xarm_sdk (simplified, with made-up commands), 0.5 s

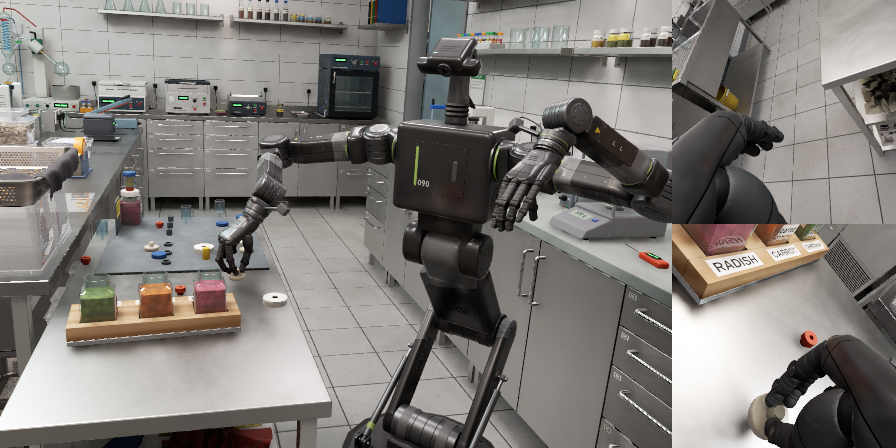R 480 -348 50, 0 0 -100, 96 -27 0, 11, tips 15 32 124, 24 54 125, 6 63 124, -10 41 60, -21 40 55. L 400 338 305, 0 0 -100, -97 25 0, 96, tips 15 12 123, 21 -106 124, 4 -106 125, -13 -107 122, -28 -104 102. Base. Camera 1520 721 585, -78 -57 -26, -60 80 5
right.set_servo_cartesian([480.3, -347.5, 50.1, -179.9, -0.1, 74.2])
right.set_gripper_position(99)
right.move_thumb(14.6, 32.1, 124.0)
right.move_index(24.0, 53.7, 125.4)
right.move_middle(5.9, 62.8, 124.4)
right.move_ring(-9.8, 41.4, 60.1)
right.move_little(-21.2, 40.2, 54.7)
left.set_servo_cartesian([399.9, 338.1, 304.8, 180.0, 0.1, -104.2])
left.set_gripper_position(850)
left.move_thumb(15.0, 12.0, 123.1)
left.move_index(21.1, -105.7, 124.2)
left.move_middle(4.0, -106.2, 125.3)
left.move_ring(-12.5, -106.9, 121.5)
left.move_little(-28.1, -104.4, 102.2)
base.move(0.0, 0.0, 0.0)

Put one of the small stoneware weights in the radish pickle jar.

right.set_servo_cartesian([480.9, -347.6, 55.8, -179.9, -0.1, 74.2])
right.set_gripper_position(0)
right.move_thumb(16.8, 37.1, 123.0)
right.move_index(23.0, 48.7, 123.4)
right.move_middle(5.9, 61.5, 124.4)
right.move_ring(-9.8, 42.3, 58.7)
right.move_little(-21.5, 41.2, 52.9)
left.set_servo_cartesian([399.9, 338.1, 304.8, 179.9, 0.1, -104.2])
base.move(-0.1, 0.0, 0.0)
